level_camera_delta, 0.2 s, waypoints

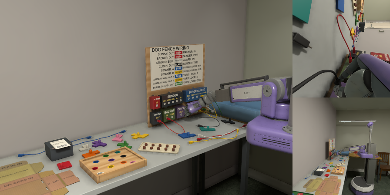R 272 565 1839, -42 65 63, -82 3 -58, 0, tips 15 38 122, 16 60 122, 7 32 70, -7 29 63, -17 31 56. Base. Camera 626, -1 22 97, 100 3 0

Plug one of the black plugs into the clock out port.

R500500500500500500501t503518492i502487496m500500500r500500499l501500500 B500500500
